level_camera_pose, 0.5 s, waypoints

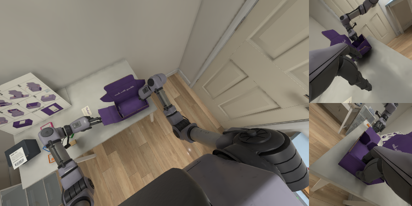R -75 745 284, -11 99 6, -87 -7 -49, 3, tips 15 39 123, 21 57 125, 5 57 125, -12 43 56, -28 40 51. L -408 722 88, 23 94 25, -82 33 -47, 84, tips 15 6 125, 25 -96 126, 5 -91 125, -11 -40 66, -27 -37 59. Base. Camera 1583, 0 95 32, 100 0 0
R481686321489599506413493451003t500500500i500500500m500500500r500500500l500500500 L398681272523594525418533453084t500500500i500500500m500500500r500500500l500500500 B500500500

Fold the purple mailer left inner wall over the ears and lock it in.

R481687320488599506413493451000t506531484i499483492m500489495 L408675277528592527419538454050t500480500i498520500m500515501r500500501
